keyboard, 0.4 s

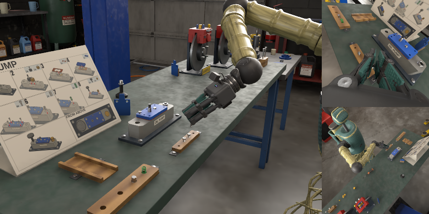R 99 377 922, -79 58 -21, -26 0 97, 10. Camera 453, 0 36 93, 100 0 0

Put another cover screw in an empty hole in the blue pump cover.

> a50 r37 w45 e3 x10
